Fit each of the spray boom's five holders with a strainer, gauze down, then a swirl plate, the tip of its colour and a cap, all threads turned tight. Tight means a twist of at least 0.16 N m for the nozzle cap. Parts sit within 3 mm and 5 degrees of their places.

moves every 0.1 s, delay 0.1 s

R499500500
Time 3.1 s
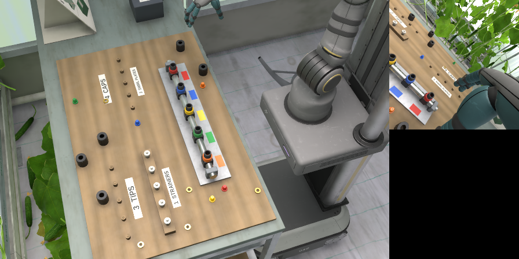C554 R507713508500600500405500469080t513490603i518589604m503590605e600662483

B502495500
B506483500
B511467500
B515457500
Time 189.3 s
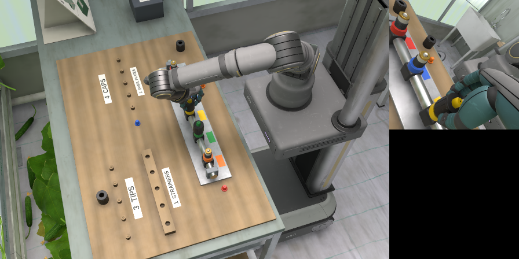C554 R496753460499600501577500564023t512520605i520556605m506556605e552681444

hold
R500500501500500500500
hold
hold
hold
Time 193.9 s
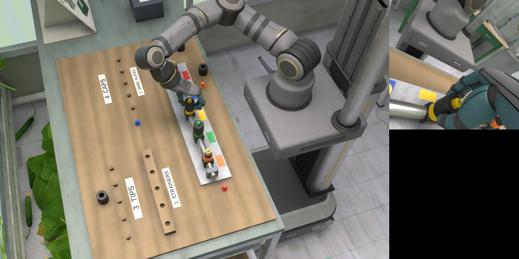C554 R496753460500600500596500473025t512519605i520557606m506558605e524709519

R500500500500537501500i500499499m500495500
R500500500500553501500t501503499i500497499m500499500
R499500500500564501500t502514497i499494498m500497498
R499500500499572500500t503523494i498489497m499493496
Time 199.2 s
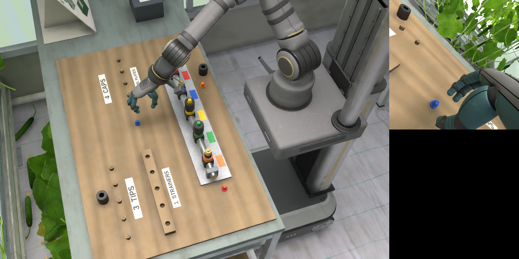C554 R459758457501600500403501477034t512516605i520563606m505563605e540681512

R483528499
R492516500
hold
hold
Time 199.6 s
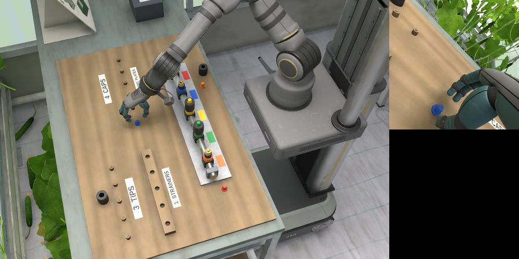C554 R455765457500600500402500478034t512516605i520563606m505563605e535684510

hold
hold
R499504499t500505500i500494500m500495500
R499508499
R499511498t500505500i500494500m500495500
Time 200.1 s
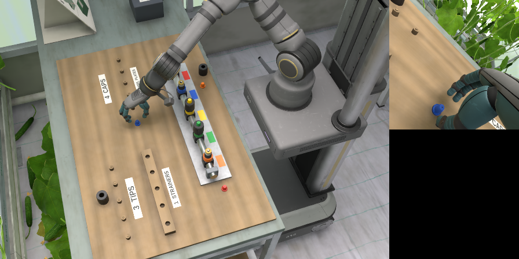C554 R455766457500600500402500478027t512519605i520559606m505559605e534685510

R499511499t500505500i500494500m500495500
R500509499t500505500i500494500m500495500
R500507500i500494500m500495500
R500504500t500504500i500494500m500495500
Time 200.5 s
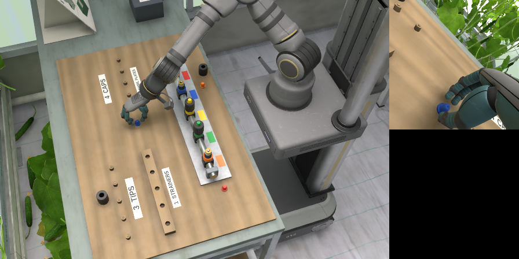C554 R455769456500600500402500478017t513524605i520553606m505554605e533686509

Rt500505500i500494500m500495500
Rt500505500i500494500m500495500
Rt500505500i500493500m500495500
Rt500501500i500497500m500494500
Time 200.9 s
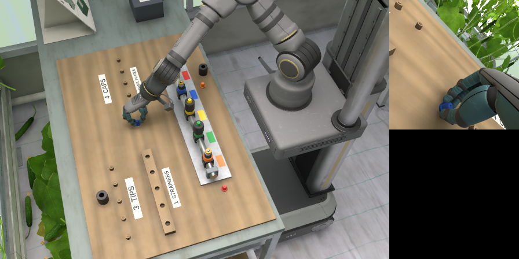C554 R455770456500600500402500478007t513528605i521547606m505549606e533686509

Rt500504499i499497499m500499499
Rt501509497i498496498m500498498
R500499500t501513495i498495497m500497497
R500495500t502512496
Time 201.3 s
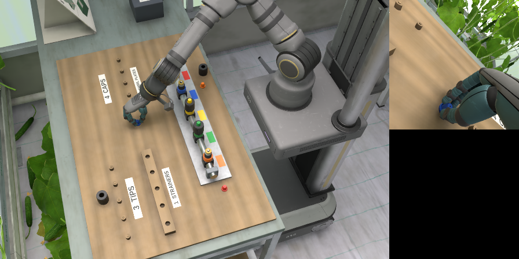C554 R455770456500600500402500478005t512529605i520546606m505548605e533686509

R501489501i499493498m499495498
R506479505m499494498e513492506
R514471510e523486509
R524462517e536479513
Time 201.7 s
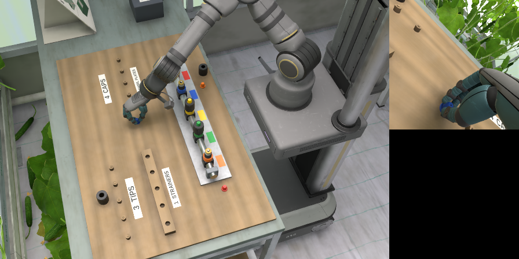C554 R456766457500600500402500478003t513530604i521544606m505548605e536683511

R532459523e547476514
R538458527e555477516
R543461530e559484520
R546465532e561494525
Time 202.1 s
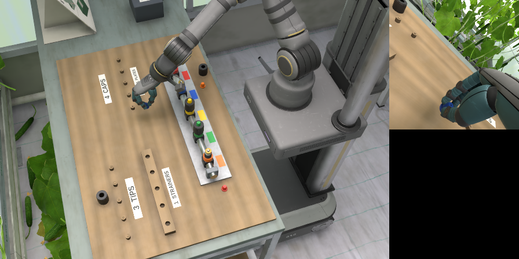C554 R468751466500600500402499478003t513530604i521544606m505547606e553676516

R548470533e561504530
R546479532e558513531
R542487530e552518528
R533496523e539517521
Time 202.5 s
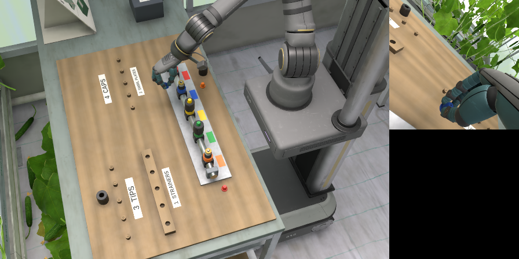C554 R481743475500600500402500478003t513530604i521544606m505547606e573678526

R522501516e527513513
R512503508e513507507
Re505503503
hold
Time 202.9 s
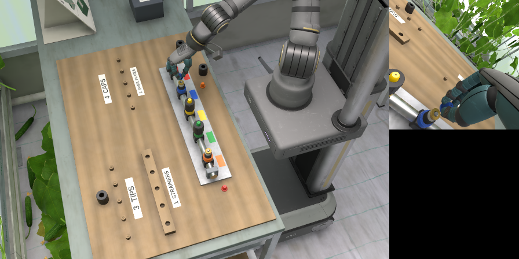C554 R489743481500600500403500478003t513530604i521544606m505547606e580681529

hold
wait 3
R498500500
hold
hold
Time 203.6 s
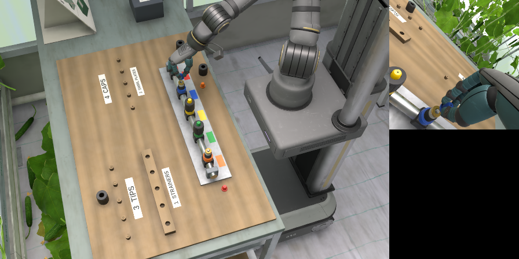C554 R489743481500600500402500478003t513530604i521544606m505547606e580681529

hold
hold
R500505501499500503500
R501509501497500506500
R502512501497500506500t500510497m500494497
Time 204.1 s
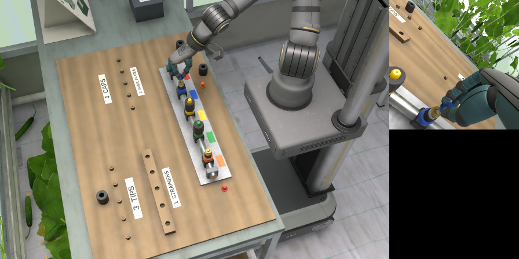C554 R489744481497600499403497478003t513530604i521544606m505547606e581681529

R501510500
R500508500
R499506500
R500505500
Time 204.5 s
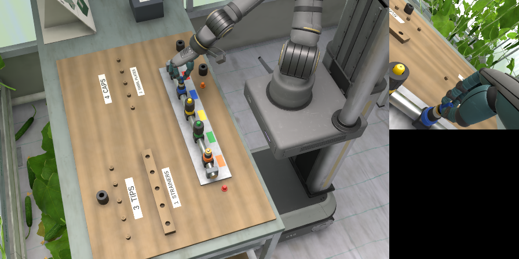C554 R489747481494600497403494478003t512530604i521544606m505547605e582681529

hold
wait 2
R499501500t501505499i499497499m500497499
R499501500500499500500t500499500i500499500m500499500
R499500500i500501500m500501500
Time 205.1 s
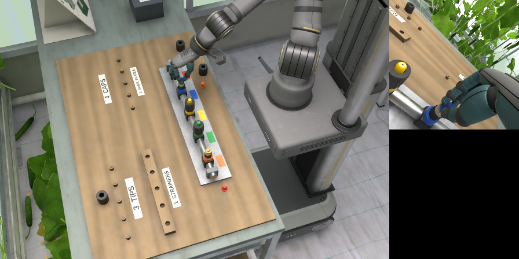C554 R489748481494600497403494478004t512529605i521544606m505548606e582681529

R499499500t500499500i500502500m500502500
R499494500t500498500i500503500m500503500
R499488500t500497500i500503500m500503500
R501481502500498500500t500492500i500515500m500509500
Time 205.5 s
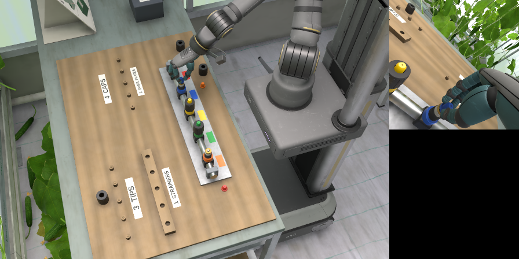C554 R489746481494600497403494477009t512527605i521547606m505551606e582682530

R503478506500497500500t500487500i499514500m500513500
R508482513500495499500t501484500i499517500m500516500
R513490522501493499500i499513499m500513499
R520504533501488498500
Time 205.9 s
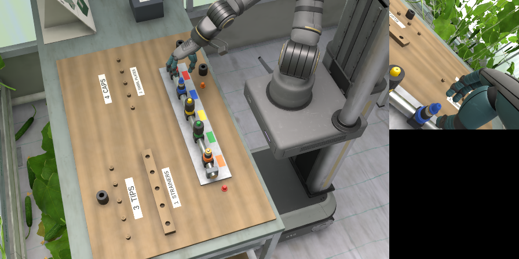C554 R492740486495600497404494471044t513511605i520566606m505568605e586688534

R525516543502484498500m500503500
R528529547502480497500t500499500
R528537546503479497500
R526542541503480497500
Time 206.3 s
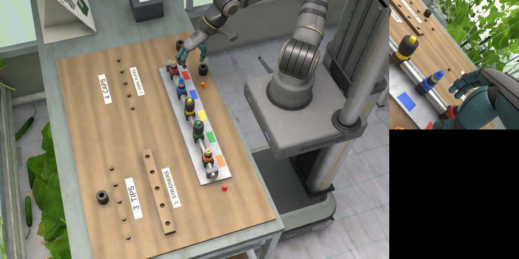C554 R500748500498600498412497453048t513509605i520569605m505570605e597706542

R522541534503483497500
R515534525502488498500
R509525516502493499500
R504514508e504511500
